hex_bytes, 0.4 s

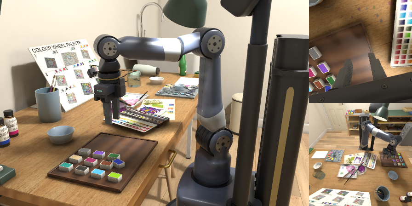R -136 319 806, 1 100 2, 39 -2 92, 35. Base. Camera 402, 0 32 95, 100 1 0

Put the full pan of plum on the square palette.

72A34D82C7FF80480EAE8800800800
